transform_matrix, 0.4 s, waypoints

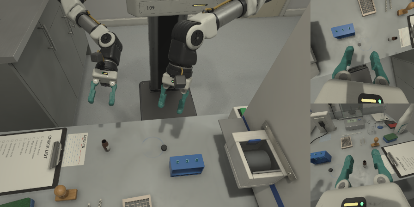R 549 -296 202, 92 -17 -35, -10 -97 20, 44. L 602 -93 217, 45 -24 -86, -47 -88 0, 40. Camera 941 -167 666, -61 5 -79, 9 100 -1
right matrix: 0.377 -0.101 0.921 0.549 0.147 -0.975 -0.167 -0.296 0.915 0.198 -0.353 0.202; gripper: 0.044
left matrix: 0.761 -0.469 0.447 0.602 -0.406 -0.883 -0.235 -0.093 0.505 -0.003 -0.863 0.217; gripper: 0.040

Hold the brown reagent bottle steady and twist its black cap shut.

right matrix: 0.254 -0.243 0.936 0.567 -0.057 -0.970 -0.236 -0.307 0.966 0.006 -0.260 0.206
left matrix: 0.783 -0.455 0.424 0.608 -0.400 -0.891 -0.217 -0.098 0.476 0.000 -0.879 0.214
